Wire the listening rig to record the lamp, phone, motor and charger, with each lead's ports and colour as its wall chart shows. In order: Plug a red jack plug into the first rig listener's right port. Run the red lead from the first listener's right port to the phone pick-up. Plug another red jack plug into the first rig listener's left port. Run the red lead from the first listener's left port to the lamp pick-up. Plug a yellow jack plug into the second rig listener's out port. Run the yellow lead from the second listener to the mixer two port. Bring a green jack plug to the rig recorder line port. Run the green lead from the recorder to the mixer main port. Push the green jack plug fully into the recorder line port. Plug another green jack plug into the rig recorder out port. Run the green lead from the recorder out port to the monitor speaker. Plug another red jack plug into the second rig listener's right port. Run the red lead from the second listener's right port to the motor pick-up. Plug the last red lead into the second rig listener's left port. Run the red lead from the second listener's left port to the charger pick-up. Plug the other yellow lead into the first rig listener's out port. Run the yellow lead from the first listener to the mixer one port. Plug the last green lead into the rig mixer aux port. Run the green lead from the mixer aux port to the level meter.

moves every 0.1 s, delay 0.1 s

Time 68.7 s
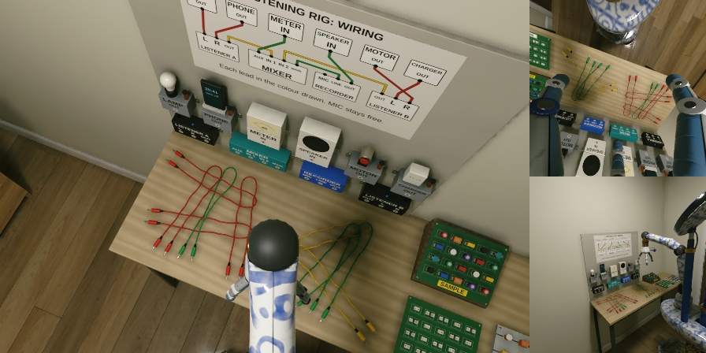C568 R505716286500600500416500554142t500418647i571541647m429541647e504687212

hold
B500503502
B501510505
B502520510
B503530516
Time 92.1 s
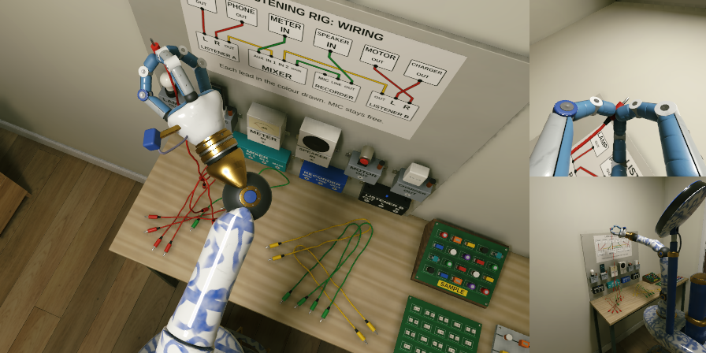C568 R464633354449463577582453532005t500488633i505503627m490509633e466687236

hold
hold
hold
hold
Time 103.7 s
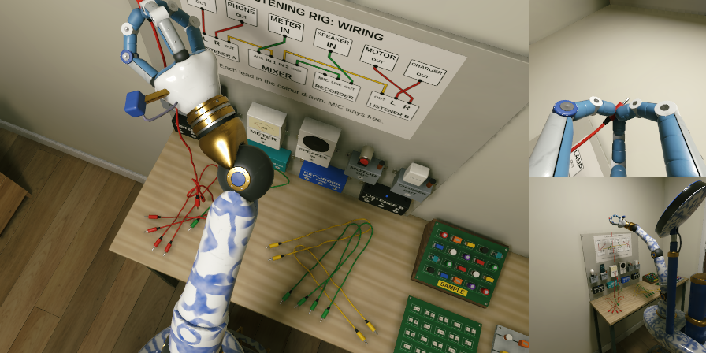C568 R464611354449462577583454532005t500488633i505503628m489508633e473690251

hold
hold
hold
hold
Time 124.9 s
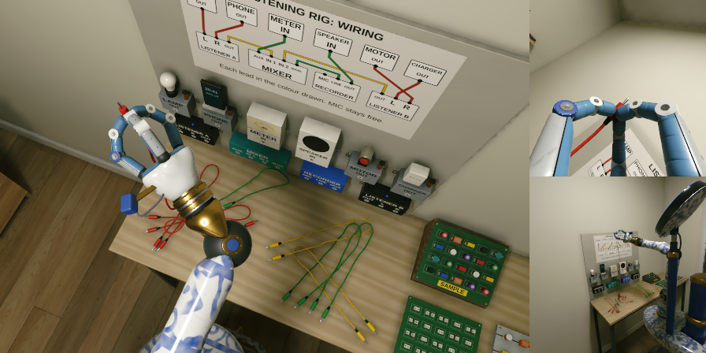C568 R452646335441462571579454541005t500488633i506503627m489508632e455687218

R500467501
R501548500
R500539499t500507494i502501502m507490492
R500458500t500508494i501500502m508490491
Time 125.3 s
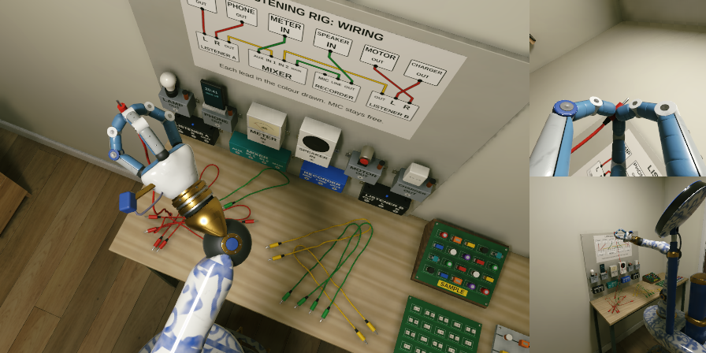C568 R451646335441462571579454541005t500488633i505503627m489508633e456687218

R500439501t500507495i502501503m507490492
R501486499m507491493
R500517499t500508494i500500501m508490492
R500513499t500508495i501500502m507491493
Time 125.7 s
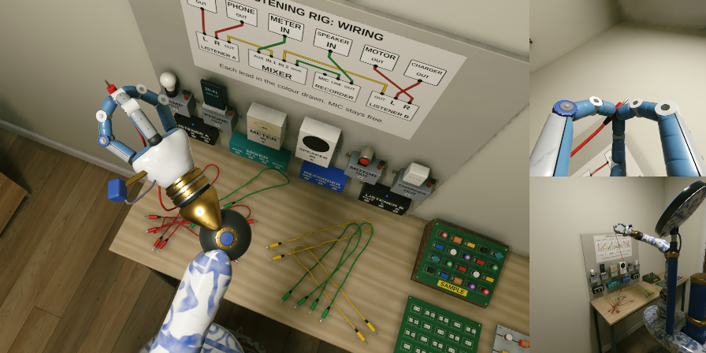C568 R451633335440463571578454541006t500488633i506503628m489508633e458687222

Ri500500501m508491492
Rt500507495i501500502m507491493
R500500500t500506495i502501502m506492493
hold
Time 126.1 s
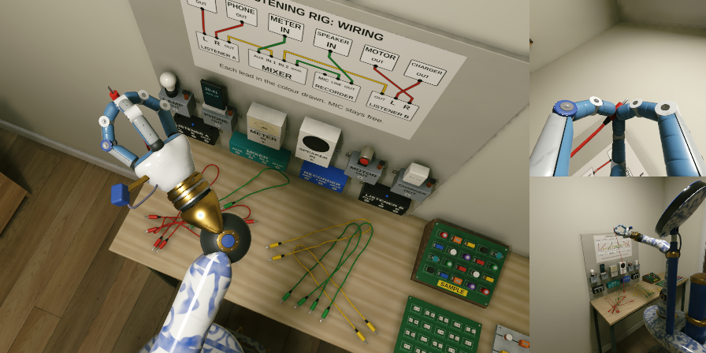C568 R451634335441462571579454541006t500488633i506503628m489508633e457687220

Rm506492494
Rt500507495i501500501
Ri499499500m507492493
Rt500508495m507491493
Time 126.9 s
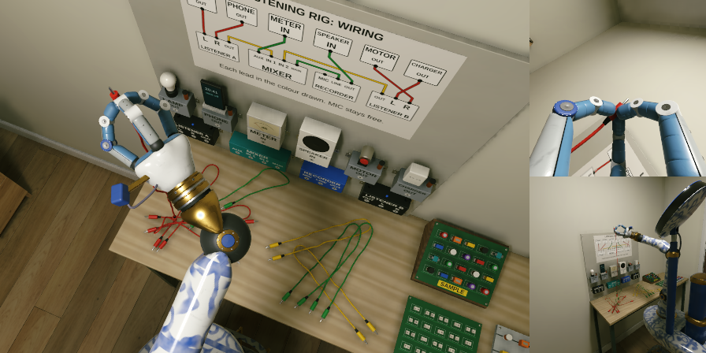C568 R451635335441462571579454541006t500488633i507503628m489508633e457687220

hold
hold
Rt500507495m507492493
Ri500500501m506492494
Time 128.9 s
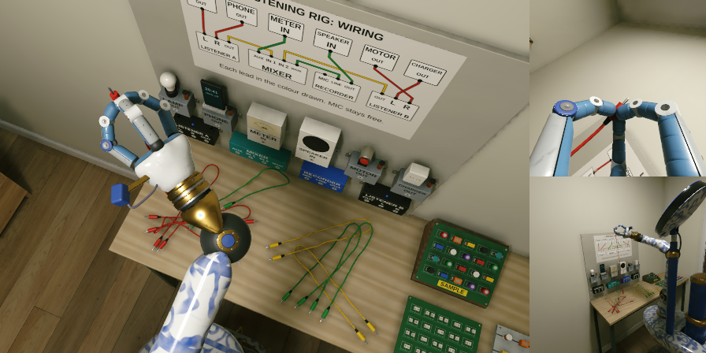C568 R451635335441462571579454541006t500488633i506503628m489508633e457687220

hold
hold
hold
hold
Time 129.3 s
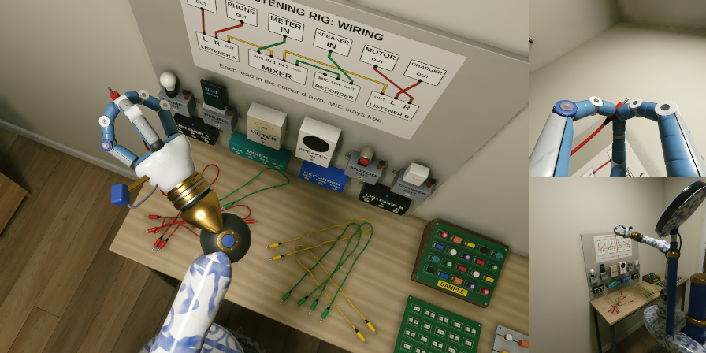C568 R451635335441462571579454541006t500488633i506503628m489508633e457687220

hold
Ri500500499m505493495
hold
hold
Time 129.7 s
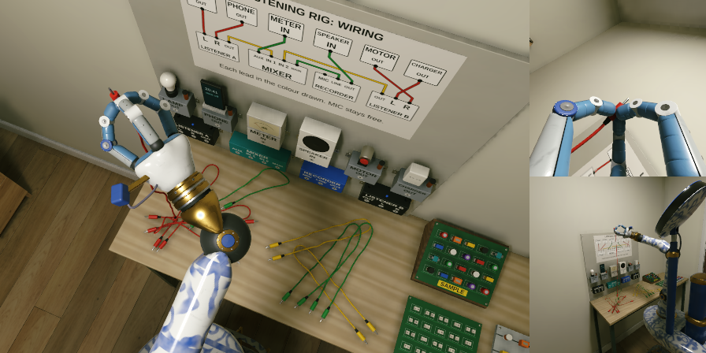C568 R451635335441462571579454541006t500488633i506503628m489508633e457687220

hold
Rt500504497i502501502m504494496
hold
hold
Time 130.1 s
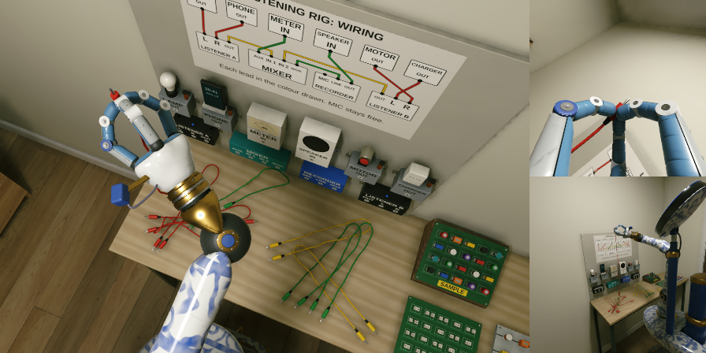C568 R451635335441462571579454541006t500488633i507503628m489508633e457687220

Rt500505496i499500500m505494495
Rt500506496i497499499m506493494
Rt500507496i496498498m507492494
hold
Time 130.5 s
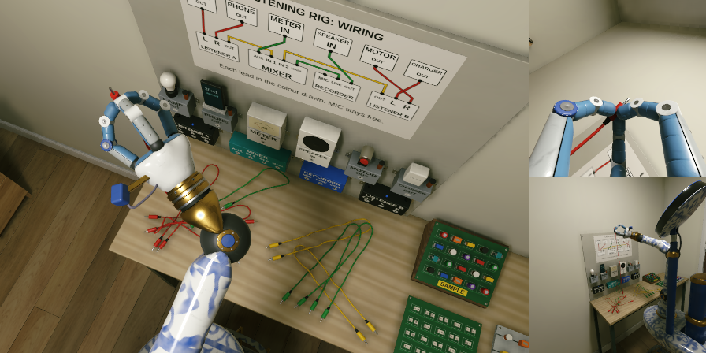C568 R451635335441462571579454541006t500488633i507504628m489508633e457687220

hold
Rt500506496i500500501m507493494
Rt500505496i501500501m506493494
Ri502501502m505494495
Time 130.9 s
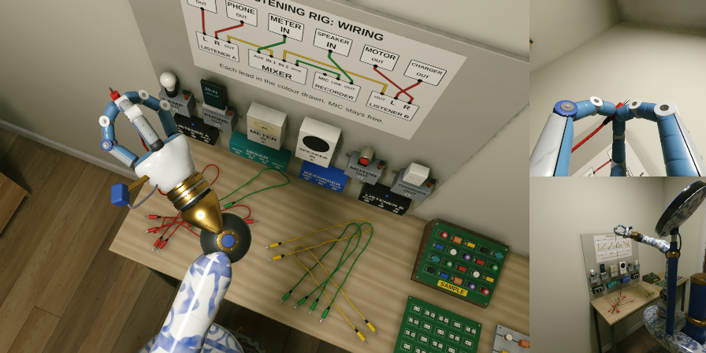C568 R451635335441462571579454541005t500488633i505503627m489508633e457687220

Ri503501502
hold
hold
Ri500500501
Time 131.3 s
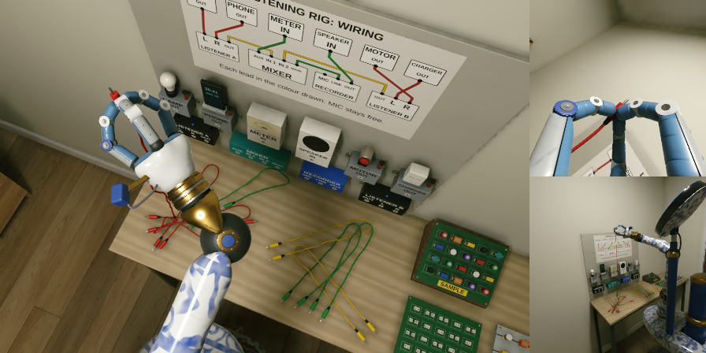C568 R451635335441462571579454541006t500488633i507503628m489508633e457687220

Ri499499500m506493494
Rt500506496
hold
hold
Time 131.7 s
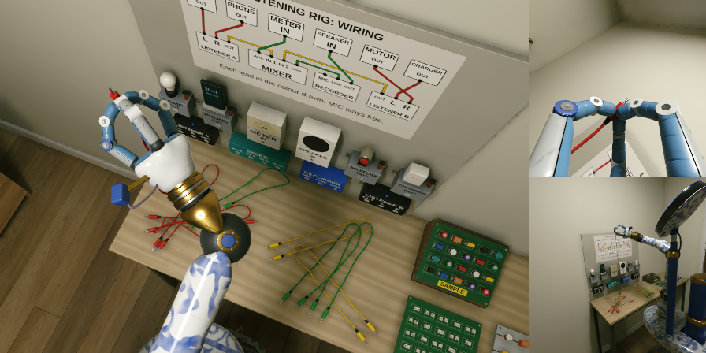C568 R451635335441462571579454541006t500488633i507503628m489508633e457687220

hold
hold
hold
hold
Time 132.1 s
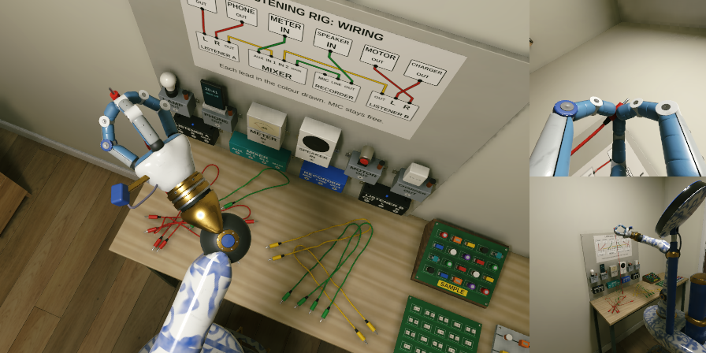C568 R451635335441462571579454541006t500488633i507503628m489508633e457687220

hold
hold
hold
hold
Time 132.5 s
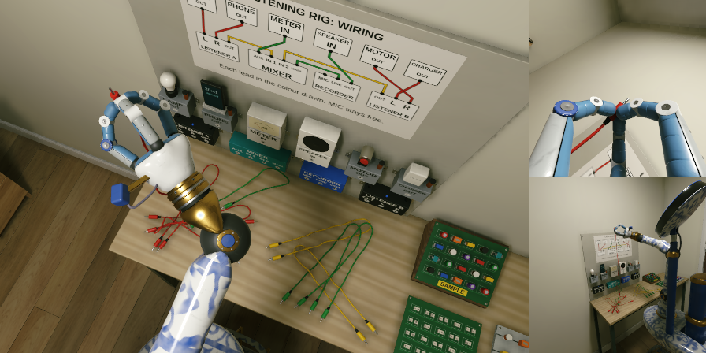C568 R451635335441462571579454541006t500488633i507503628m489508633e457687220

hold
hold
hold
hold
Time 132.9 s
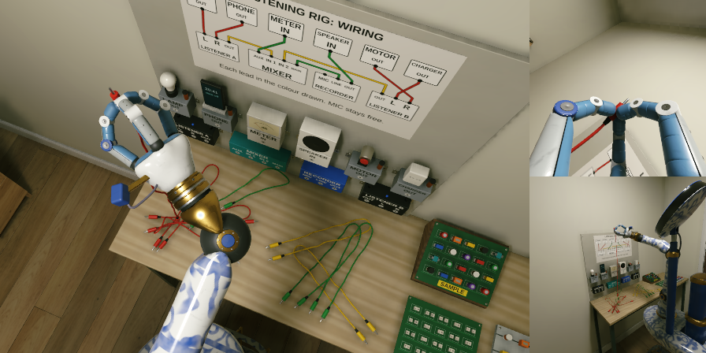C568 R451635335441462571579454541006t500488633i507503628m489508633e457687220

hold
hold
hold
Rt500505497m506494495
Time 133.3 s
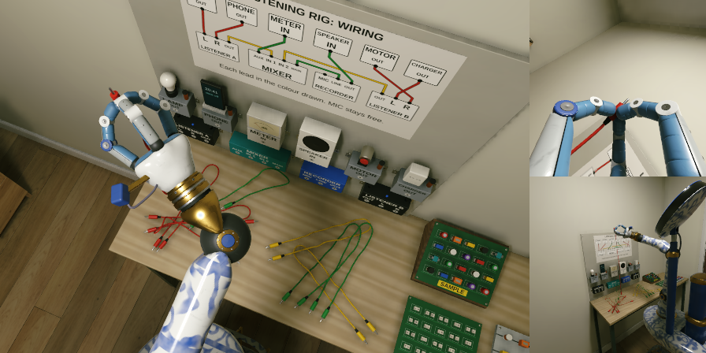C568 R451635335441462571579454541006t500488633i507503628m489508633e457687220

hold
hold
hold
hold
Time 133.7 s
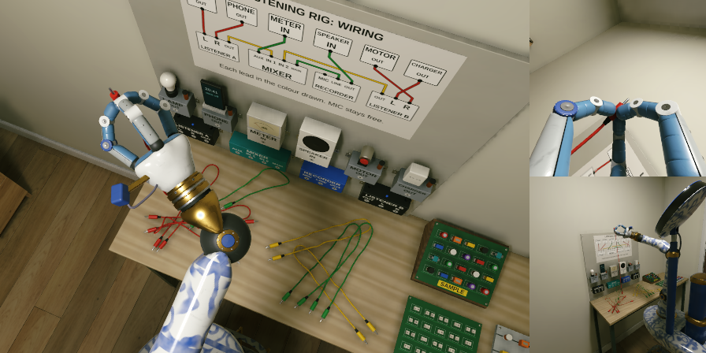C568 R451635335441462571579454541006t500488633i507503628m489508633e457687220

hold
hold
hold
hold
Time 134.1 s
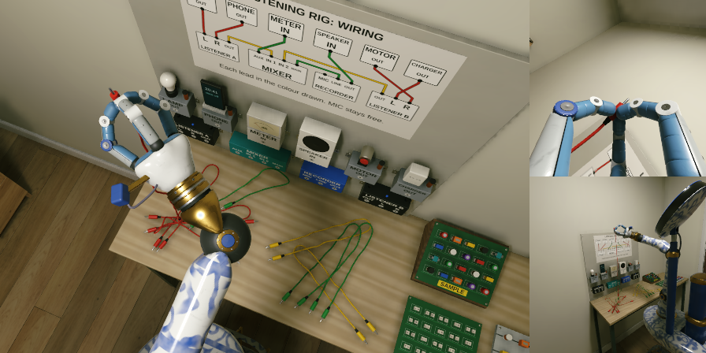C568 R451635335441462571579454541006t500488633i507503628m489508633e457687220

hold
hold
hold
hold
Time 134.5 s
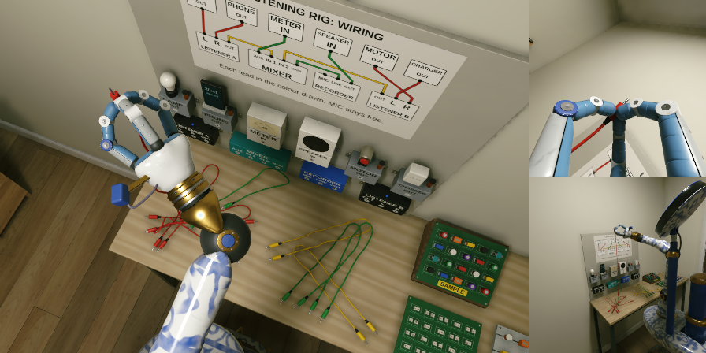C568 R451635335441462571579454541006t500488633i507503628m489508633e457687220

hold
hold
hold
hold
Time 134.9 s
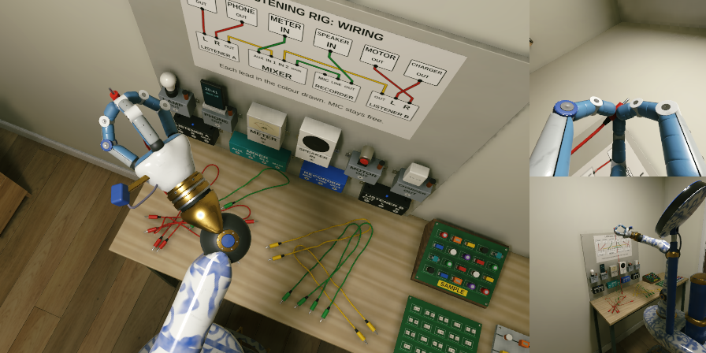C568 R451635335441462571579454541006t500488633i507503628m489508633e457687220

hold
Rm506495495
hold
hold
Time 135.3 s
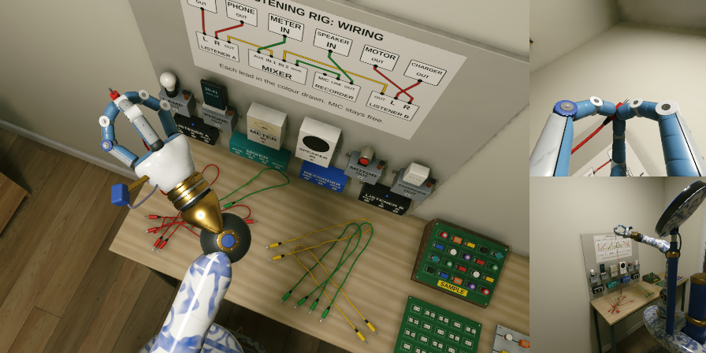C568 R451635335441462571579454541006t500488633i507503628m489508633e457687220

hold
hold
hold
hold
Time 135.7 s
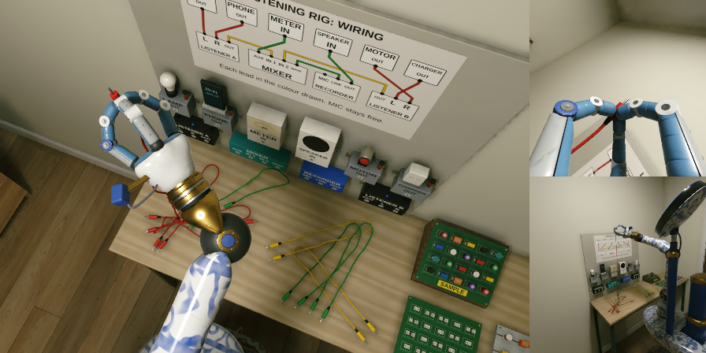C568 R451635335441462571579454541006t500488633i507503628m490509633e457687220

hold
hold
hold
hold
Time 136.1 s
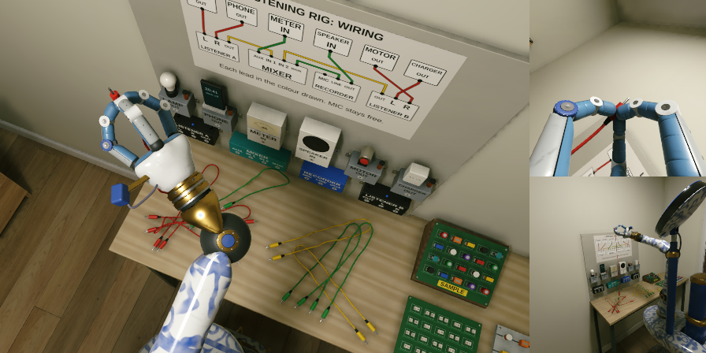C568 R451635335441462571579454541006t500488633i507503628m490509633e457687220

hold
hold
hold
hold
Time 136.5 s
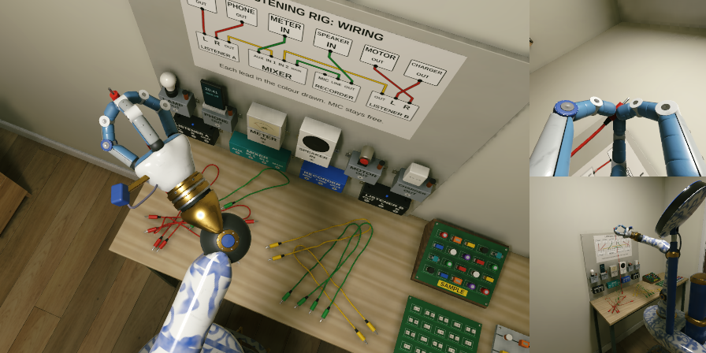C568 R451635335441462571579454541006t500488633i507503628m490509633e457687220

Rt500504497m505495495
hold
hold
hold
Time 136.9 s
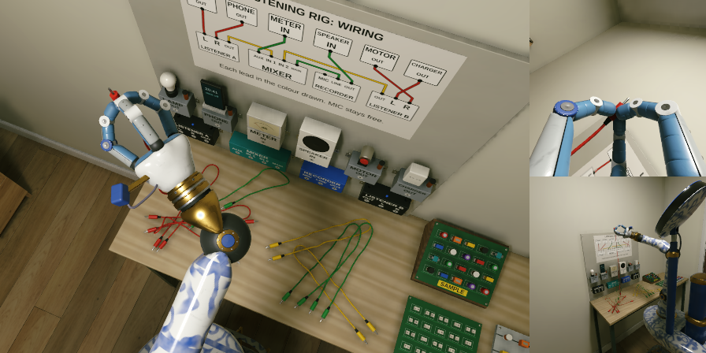C568 R451635335441462571579454541006t500488633i507503628m490509633e457687220

hold
hold
hold
hold
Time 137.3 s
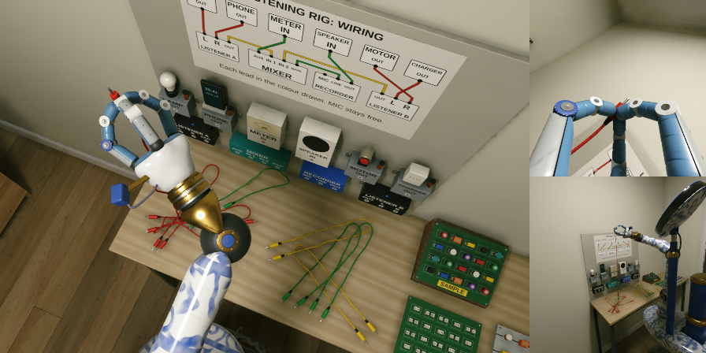C568 R451635335441462571579454541006t500488633i507503628m490509633e457687220

Rt500505497m506495495
hold
hold
hold
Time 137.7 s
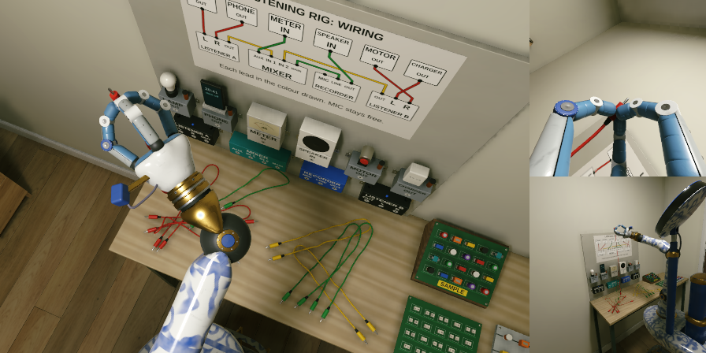C568 R451635335441462571579454541006t500488633i507503628m490509633e457687220

hold
hold
hold
hold
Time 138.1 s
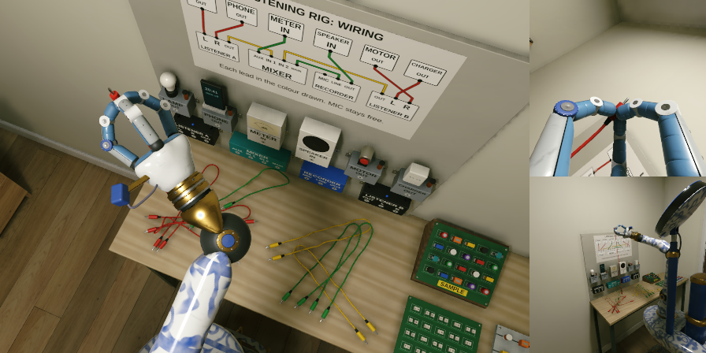C568 R451635335441462571579454541006t500488633i507503628m490509633e457687220

R502500499500501500500t500504497i499500500m505494496
R513500492500504500500
R526500485500507500500
R531499481500508500500e489502489
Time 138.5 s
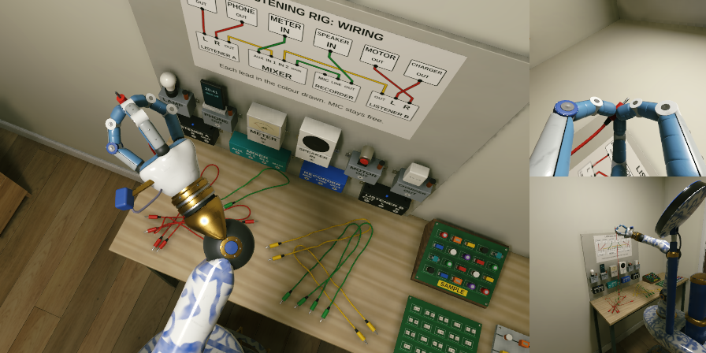C568 R456635332444462574580454538005t500488633i506503628m490509633e456687219

R531499481500509500500m505494495e488503490
R531500482500510500500t500505496i498499499m506493494
R532501482500510500500t500506496i497499499m507493494
R532504481500511500500
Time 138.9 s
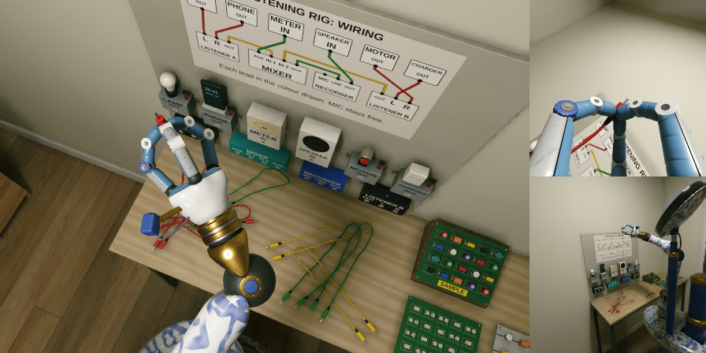C568 R470635324455462581585454526005t500488633i506503627m490509633e452688214

R532510481500511500500i498499499
R531514481500511500500i499499500
R532518482500512500500
R532526482499512500500
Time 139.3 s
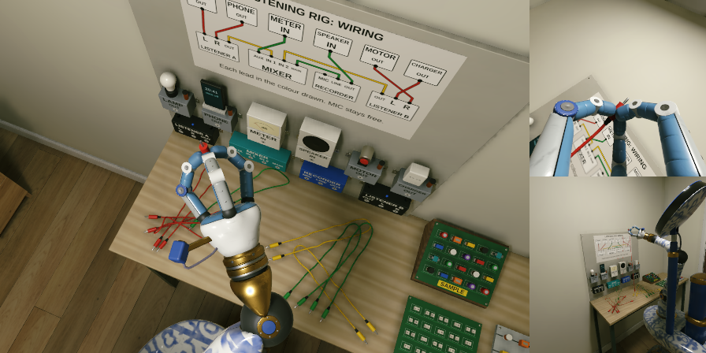C568 R485640315469462587588454511005t500488633i505503627m490509633e447690209

R532534482499512500500t500505496i500500501m506493494
R532542482500513500500e485506493
R529546483500512500500
R510537494499504500500
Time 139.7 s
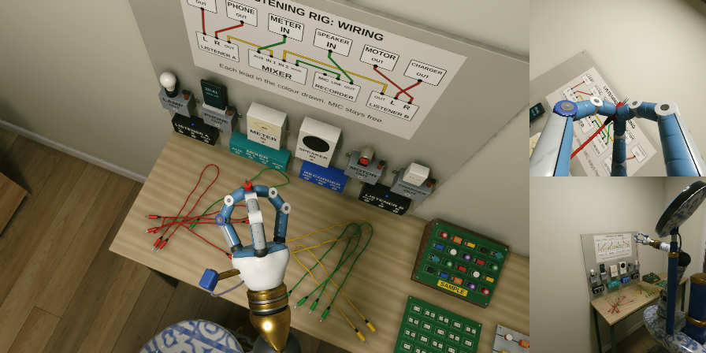C568 R499656307486461591589454494005t500488633i505503627m490509633e442692205

R491528506498497500500
R480526511496494503500
R475529512494493506500
R470534513491493508500
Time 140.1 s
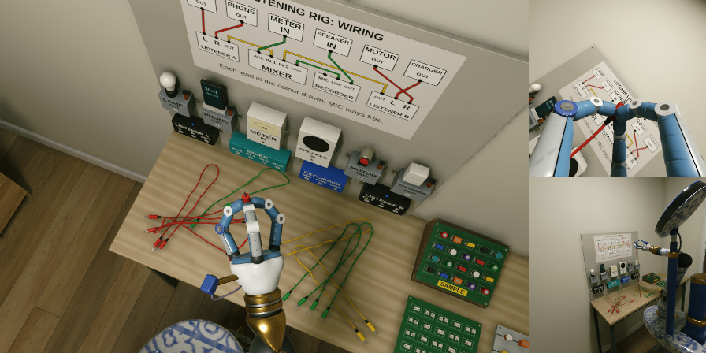C568 R493672309483465592591458501005t500488633i505503627m490509633e439694202

R466540515489492509500
R462544516487491509500
R461545517485491509500
R461545517483492508500
